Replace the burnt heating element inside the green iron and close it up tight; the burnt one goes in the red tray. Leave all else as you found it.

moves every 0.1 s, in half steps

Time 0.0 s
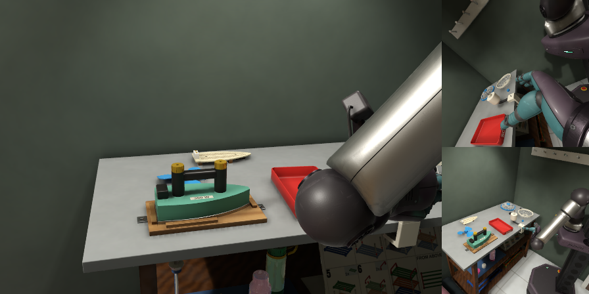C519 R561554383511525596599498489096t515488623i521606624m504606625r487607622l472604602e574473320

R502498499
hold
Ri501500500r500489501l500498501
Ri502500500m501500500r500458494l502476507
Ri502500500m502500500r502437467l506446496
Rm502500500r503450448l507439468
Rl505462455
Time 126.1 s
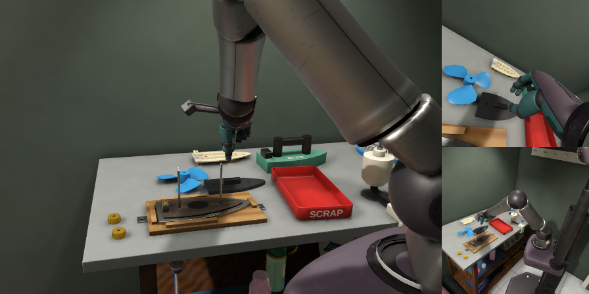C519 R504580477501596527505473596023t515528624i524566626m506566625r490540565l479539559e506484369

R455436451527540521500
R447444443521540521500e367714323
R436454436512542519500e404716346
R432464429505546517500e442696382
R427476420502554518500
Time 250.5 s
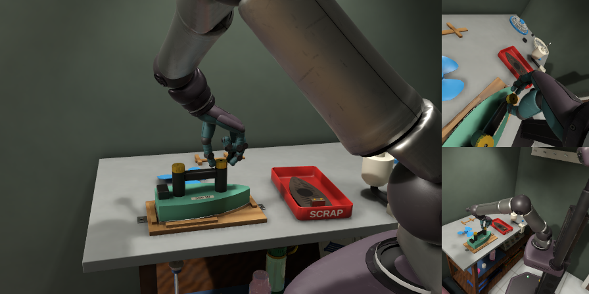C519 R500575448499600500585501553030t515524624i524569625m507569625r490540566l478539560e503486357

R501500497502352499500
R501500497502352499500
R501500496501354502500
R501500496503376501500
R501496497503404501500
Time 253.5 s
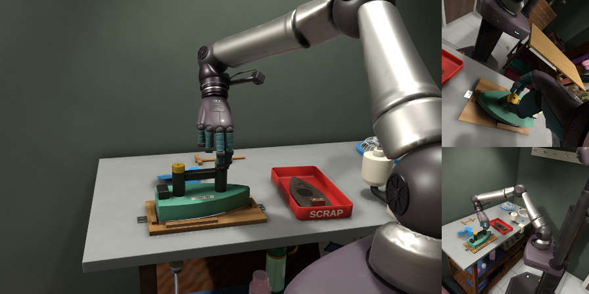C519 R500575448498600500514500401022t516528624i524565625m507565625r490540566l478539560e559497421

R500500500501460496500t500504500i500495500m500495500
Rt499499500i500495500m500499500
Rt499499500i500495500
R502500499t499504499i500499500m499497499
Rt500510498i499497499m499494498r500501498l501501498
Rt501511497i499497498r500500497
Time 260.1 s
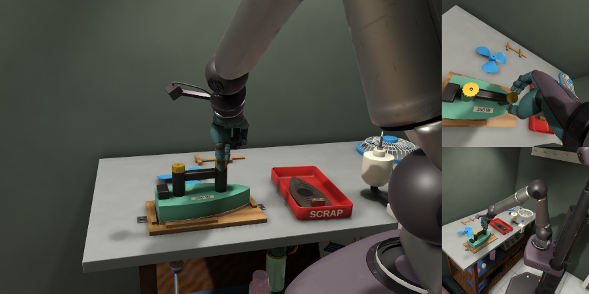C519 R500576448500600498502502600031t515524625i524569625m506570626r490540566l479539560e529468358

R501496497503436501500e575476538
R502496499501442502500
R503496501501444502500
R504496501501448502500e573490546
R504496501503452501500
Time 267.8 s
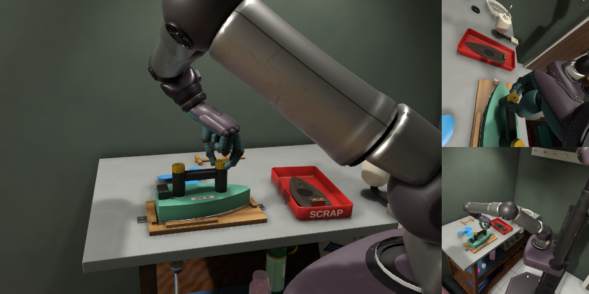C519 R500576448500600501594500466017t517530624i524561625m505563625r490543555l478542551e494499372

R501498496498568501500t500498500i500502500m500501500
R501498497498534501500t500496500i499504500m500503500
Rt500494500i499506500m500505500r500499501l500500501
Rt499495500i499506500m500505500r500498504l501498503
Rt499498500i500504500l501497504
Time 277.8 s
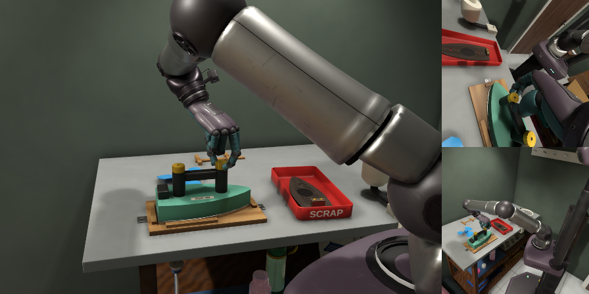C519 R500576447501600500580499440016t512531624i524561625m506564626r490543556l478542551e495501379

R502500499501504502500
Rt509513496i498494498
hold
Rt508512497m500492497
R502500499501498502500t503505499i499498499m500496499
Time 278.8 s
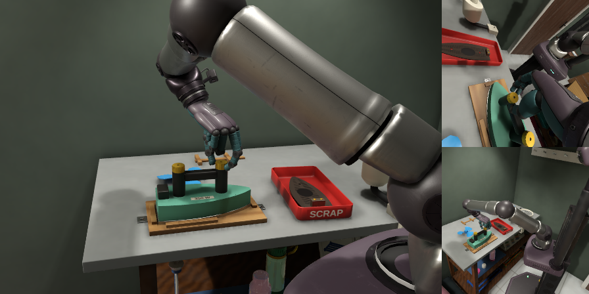C519 R499575447501600500582499443031t513524624i525570625m506571626r490542557l478541552e495501378

R504450499501492502500t502496500i499505500r500499505l500499504
R507434496501486502500t502499500r500499503l501498504
R511430488501468502500t501487500i500511500m500512500r500500502l501498503
R515440481500450500500t501482500i500517500m500517500r500500502l501499503
R519448473500430500500r500500502
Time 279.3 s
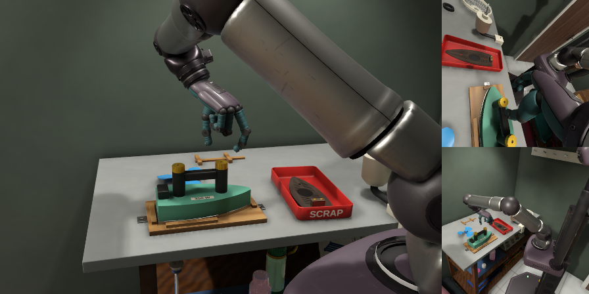C519 R501563445500600500592500460062t515509625i524586626m506585625r490541563l479539558e498494373

R523454468500412500500r500500502l500500502
R526454463502398499500r500500502
R529454459502392499500r500500502l500500501
R529454459502388499500
R530456461500388500500r500499501
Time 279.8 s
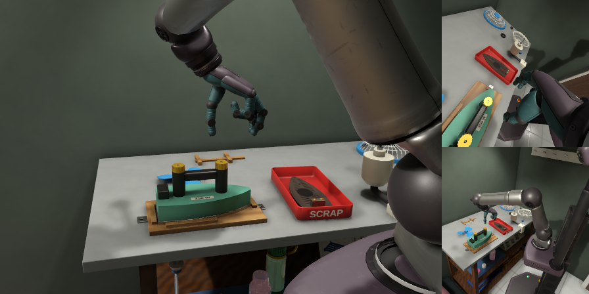C519 R505555439499600500597501522070t515504624i524589625m506589625r490541565l479539559e514476352

R528456462500388500500
R528458462500392500500
R526462463502398499500
R523466466502408499500
R519474473502424499500
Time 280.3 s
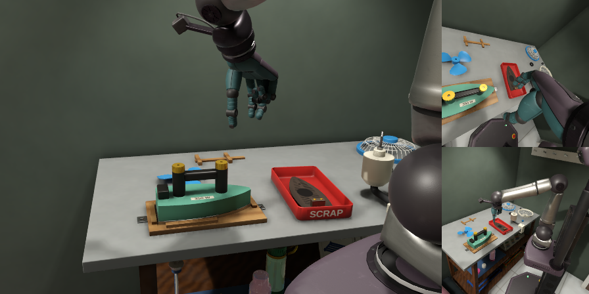C519 R511546430499600500551500586070t515504624i524590625m506589625r490540566l479539559e556461348

R513480481500442500500
R509486489500464500500
hold
hold
R501498497500498500500
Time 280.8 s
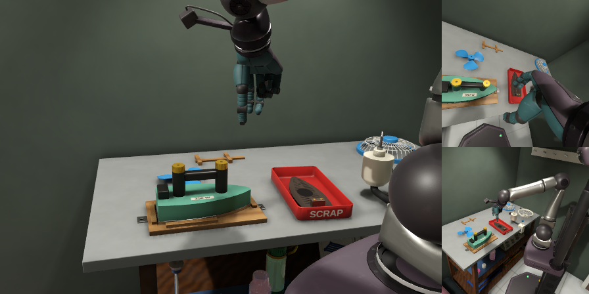C519 R512544428499600500532500595070t515504624i524590625m506589625r490540566l479539559e577462357

hold
hold
hold
hold
hold
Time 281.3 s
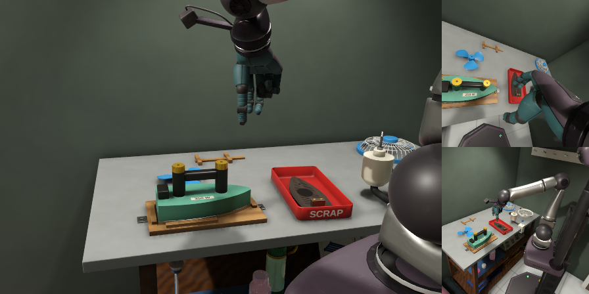C519 R512544428500600500532500595070t515504624i524590625m506589625r490540566l479539559e577462357

hold
hold
hold
hold
hold
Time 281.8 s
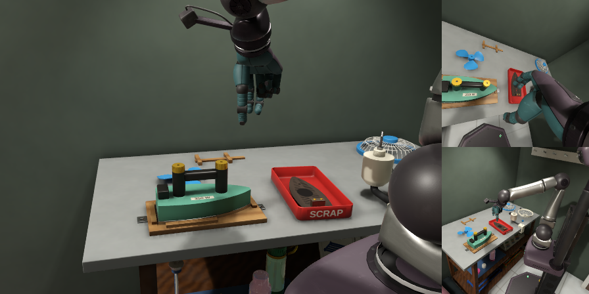C519 R512544428500600500532500595070t515504624i524590625m506589625r490540566l479539559e577462357

done
